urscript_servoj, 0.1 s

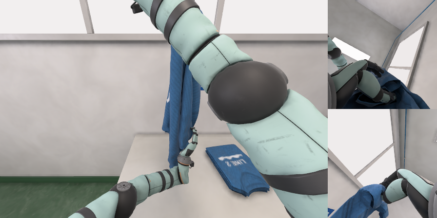R joints 128 9 -28 30 7 -107 80, 556 -77 883, 68 -58 -44, 32 -30 90, 0, tips 9 29 105, 18 41 105, 3 42 107. L joints 69 -6 -84 35 -59 -102 139, 569 -132 384, 89 1 45, 40 43 -81, 56, tips 13 -5 105, 18 -75 106, 4 -72 105. Torso joints 358. Base. Head 0 22. Camera 103 0 724, 91 0 -41, 0 -100 0
servoj([2.2413, 0.1515, -0.4856, 0.5316, 0.1148, -1.8719, 1.3936]) # right
rq_move(255) # right
set_thumb([0.009, 0.029, 0.105]) # right
set_index([0.018, 0.041, 0.105]) # right
set_middle([0.003, 0.042, 0.107]) # right
servoj([1.2047, -0.1093, -1.4615, 0.6180, -1.0214, -1.7783, 2.4233]) # left
rq_move(78) # left
set_thumb([0.013, -0.005, 0.105]) # left
set_index([0.018, -0.075, 0.106]) # left
set_middle([0.004, -0.072, 0.105]) # left
set_torso([0.358])
set_base([0.000, 0.000, 0.0000])
set_head([-0.0017, 0.3853])

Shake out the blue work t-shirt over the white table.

set_thumb([0.020, 0.072, 0.077]) # right
set_index([0.013, 0.012, 0.085]) # right
set_middle([0.006, 0.023, 0.094]) # right
servoj([1.2046, -0.1089, -1.4615, 0.6189, -1.0214, -1.7785, 2.4228]) # left
rq_move(101) # left
set_thumb([0.013, -0.009, 0.105]) # left
set_index([0.018, -0.072, 0.106]) # left
set_middle([0.004, -0.067, 0.105]) # left
set_base([0.000, 0.000, 0.0002])
set_head([-0.0026, 0.3872])
